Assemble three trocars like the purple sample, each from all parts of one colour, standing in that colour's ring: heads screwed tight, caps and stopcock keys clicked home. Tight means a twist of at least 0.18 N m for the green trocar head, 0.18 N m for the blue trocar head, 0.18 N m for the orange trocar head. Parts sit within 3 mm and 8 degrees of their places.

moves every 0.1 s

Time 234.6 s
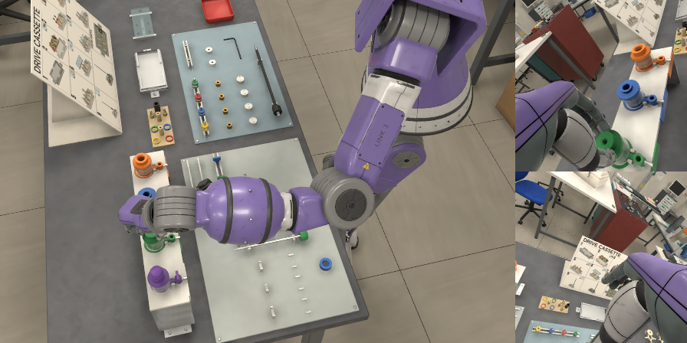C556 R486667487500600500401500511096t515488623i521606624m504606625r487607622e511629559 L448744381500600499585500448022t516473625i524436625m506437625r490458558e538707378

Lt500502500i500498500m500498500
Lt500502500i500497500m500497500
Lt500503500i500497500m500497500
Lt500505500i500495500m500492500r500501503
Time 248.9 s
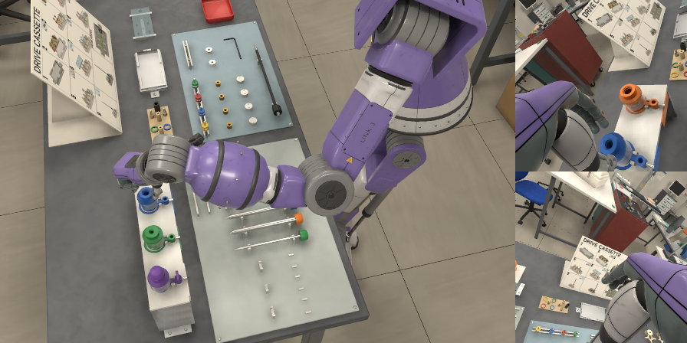C556 R486667487500600500401500511096t515488623i521606624m504606625r487607622e511629559 L443740404500600500585500448036t515479624i524428626m507428625r490460566e532713389

Lt500495500i500506500m500505500
Lt500496500i500506500m500506500
Lt500496500i500506500m500506500
Lt500496500i500507500m500505500
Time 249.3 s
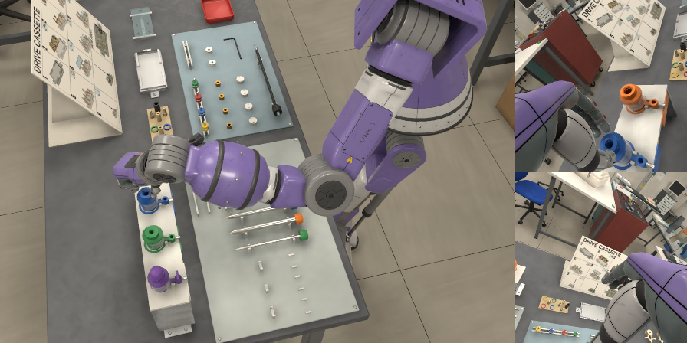C556 R486667487500600500401500511096t515488623i521606624m504606625r487607622e511629559 L443740404500600500585500448024t515474624i524435626m507434626r490460566e532713389

Lt500496500i500507500m500506500
Lt500496500i500507500m500506500
Lt500496500i500507500m500506500
Lt500495500i500507499m500506499
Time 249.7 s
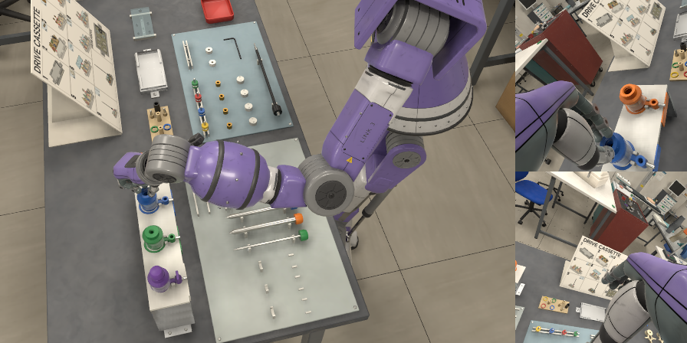C556 R486667487500600500401500511096t515488623i521606624m504606625r487607622e511629559 L443740404500600500585500448010t515468624i524445626m507442626r490460566e532713389

Lt500495500m500506499
Lt500495500m500506500
Lt500495500
Lt500495500
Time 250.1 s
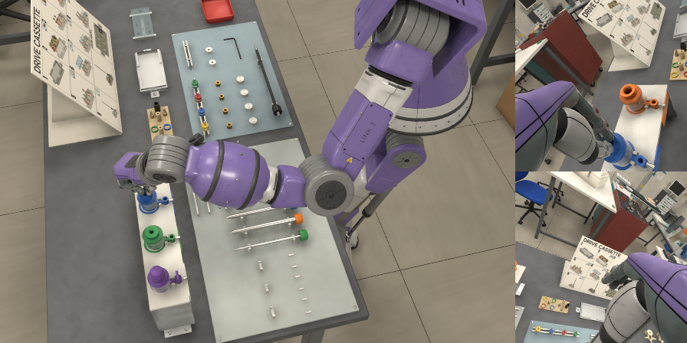C556 R486667487500600500401500511096t515488623i521606624m504606625r487607622e511629559 L443740404500600500585500448000t515462625i524450625m507449626r490460566e532713389

Lt500495500
L500504499t500496499i499502500m499502499
L500507499t500492497i499504499m499504498r500500498
L500508500t500494497i499504498m499503498r500500497
